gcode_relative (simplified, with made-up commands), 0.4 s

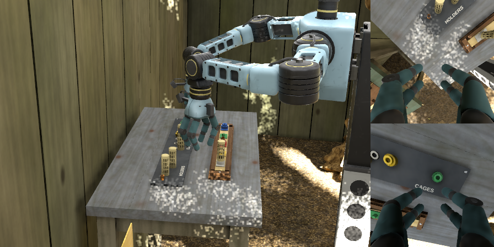R 537 -176 72, -1 0 -100, 50 -87 -1, 35, tips 18 -26 131, 19 26 131, -19 25 131, -19 -25 131. L 348 378 179, 0 0 -100, -49 -87 0, 34, tips 19 25 131, 19 -25 131, -19 -25 131, -19 25 131. Base. Camera -30 1675 734, 29 -89 -35, -95 -31 1

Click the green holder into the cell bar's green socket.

T1 G91 G1 X7.1 Y-1.7 Z-12.9 A-0.3 B0.3 C0.0 S34.9
T2 G91 G1 X0.0 Y0.0 Z0.0 A0.0 B0.0 C0.0 S34.2
